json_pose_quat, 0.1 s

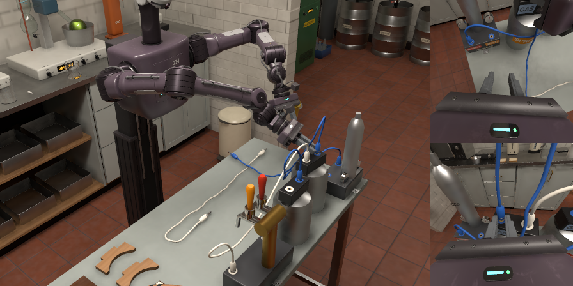R 700 115 221, 88 16 -44, 18 -98 0, 15. L 539 241 200, 48 -19 -86, -37 -93 0, 32. Base. Camera 1248 -1088 1041, -54 66 -52, 78 63 -2
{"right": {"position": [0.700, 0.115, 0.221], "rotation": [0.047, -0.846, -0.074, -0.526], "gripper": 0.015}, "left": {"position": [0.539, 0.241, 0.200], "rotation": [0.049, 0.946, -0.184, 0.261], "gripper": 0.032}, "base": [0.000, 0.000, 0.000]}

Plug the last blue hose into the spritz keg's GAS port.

{"right": {"position": [0.699, 0.115, 0.221], "rotation": [0.047, -0.845, -0.074, -0.527], "gripper": 0.026}, "left": {"rotation": [0.048, 0.946, -0.184, 0.261]}}
